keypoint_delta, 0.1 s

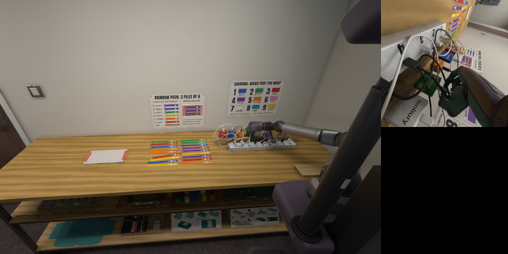R 455 704 1143, -3 43 90, -99 10 -8, 2, tips 18 34 107, 18 58 109, 7 45 63, -10 43 56, -22 42 51. Base. Camera 823, 0 52 85, 100 0 0

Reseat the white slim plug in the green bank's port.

R500503500496502499504501500t503520488i504482488m500500500r500500500l500500500 B500500500
